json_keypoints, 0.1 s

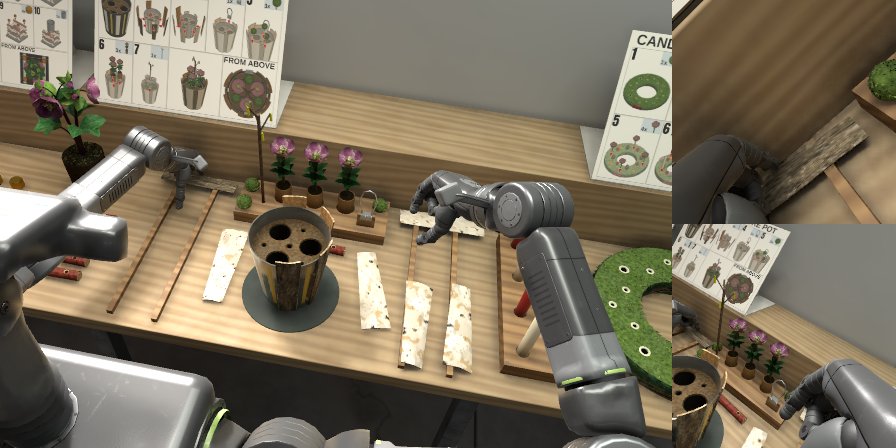R 437 -340 1177, 5 39 -92, 95 28 16, 26, tips 15 18 124, 15 76 125, 6 43 74, -10 40 66, -21 39 60. L 715 168 884, 0 0 -100, -100 9 0, 72, tips 15 12 123, 15 -106 123, 6 -43 74, -10 -41 66, -21 -39 60. Base. Camera -176 -280 1796, 68 8 -73, 17 -98 6
{"right": {"points": [431.6, -387.1, 1287.1, 415.2, -346.6, 1173.0, 458.8, -333.8, 1180.6], "thumb": [15.1, 18.3, 124.0], "index": [15.1, 75.5, 125.2], "middle": [5.8, 43.3, 73.7], "ring": [-9.6, 40.4, 66.1], "little": [-21.0, 38.7, 59.8]}, "left": {"points": [714.9, 168.3, 1004.0, 669.7, 172.7, 883.8, 761.2, 164.0, 884.2], "thumb": [15.0, 12.2, 123.0], "index": [15.1, -106.3, 123.4], "middle": [6.2, -43.1, 73.9], "ring": [-9.6, -40.6, 65.8], "little": [-21.1, -38.8, 59.8]}, "base": [0.0, 0.0, 0.000]}

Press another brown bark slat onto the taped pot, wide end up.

{"right": {"points": [431.8, -387.0, 1286.9, 415.3, -346.5, 1172.8, 459.1, -333.7, 1180.3], "thumb": [15.1, 18.7, 124.0], "index": [15.0, 75.4, 125.2], "middle": [5.8, 43.4, 73.9], "ring": [-9.6, 40.5, 65.5], "little": [-20.8, 38.6, 59.9]}, "left": {"points": [710.1, 169.6, 1001.9, 664.8, 174.0, 881.8, 755.9, 165.5, 882.0], "thumb": [14.8, 12.2, 123.1], "index": [15.5, -105.7, 123.6], "middle": [6.2, -43.3, 73.5], "ring": [-9.6, -40.7, 65.4], "little": [-20.9, -38.7, 59.8]}}
